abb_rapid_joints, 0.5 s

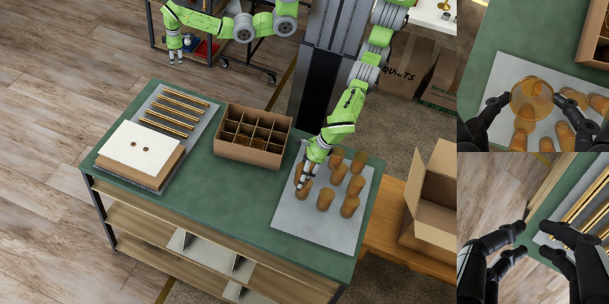R joints 66 -3 65 47 126 140 24, 268 -617 147, 0 0 -100, 81 59 0, 15, tips 19 -15 146, 18 15 147, -18 15 146, -18 -15 147. L joints -2 22 65 19 59 -120 67, 651 102 233, 13 -32 -94, -94 -35 -1, 126, tips 18 98 131, 18 -104 128, -18 -35 149, -18 33 149. Torso joints 774. Base. Camera 1588 208 1482, -56 -23 -79, -42 91 3
T_ROB_R: MoveAbsJ [66.1,-2.7,64.8,47.0,126.0,140.2,23.7], vmax, fine, tool0;
T_ROB_R: g_MoveTo 14.8;
T_ROB_R: Set_thumb [18.7,-15.4,146.4];
T_ROB_R: Set_index [18.4,15.4,146.8];
T_ROB_R: Set_middle [-18.4,15.2,146.2];
T_ROB_R: Set_ring [-18.4,-15.2,146.7];
T_ROB_L: MoveAbsJ [-1.5,21.9,64.9,19.3,59.4,-120.1,66.8], vmax, fine, tool0;
T_ROB_L: g_MoveTo 126.1;
T_ROB_L: Set_thumb [18.4,98.2,130.9];
T_ROB_L: Set_index [18.4,-103.6,128.0];
T_ROB_L: Set_middle [-18.4,-35.3,148.6];
T_ROB_L: Set_ring [-18.4,33.3,148.6];
Set_torso [773.8];
Set_base [0.0,0.0,0.0];

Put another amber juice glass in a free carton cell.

T_ROB_R: MoveAbsJ [66.1,-2.8,64.8,47.0,126.0,140.2,23.7], vmax, fine, tool0;
T_ROB_R: g_MoveTo 14.5;
T_ROB_R: Set_thumb [18.7,-15.5,146.4];
T_ROB_R: Set_index [18.4,15.8,146.8];
T_ROB_R: Set_middle [-18.4,16.0,146.2];
T_ROB_R: Set_ring [-18.4,-15.3,146.7];
T_ROB_L: MoveAbsJ [-11.9,7.9,79.0,21.0,65.5,-128.0,64.6], vmax, fine, tool0;
T_ROB_L: Set_thumb [18.4,98.5,130.4];
T_ROB_L: Set_index [18.4,-103.6,128.1];
T_ROB_L: Set_middle [-18.4,-19.9,146.3];
T_ROB_L: Set_ring [-18.4,18.4,146.1];
Set_base [-0.1,0.0,0.0];
